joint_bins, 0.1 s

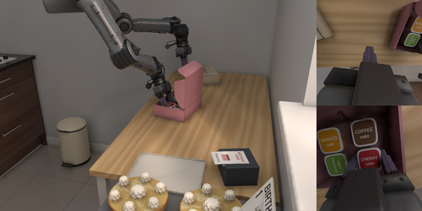R joints 26 6 -72 66 -11 -78 119, 426 -22 37, 32 -28 -91, -65 -76 0, 60. L joints 33 12 -10 60 -74 -69 37, 573 211 163, 12 -9 -99, -64 -77 0, 0. Torso joints 694. Base. Camera 110 -1399 648, 17 90 -39, 98 -19 -2

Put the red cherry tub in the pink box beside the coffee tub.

128 128 128 128 128 128 128 192 128 128 128 128 128 128 128 0 128 128 128 128
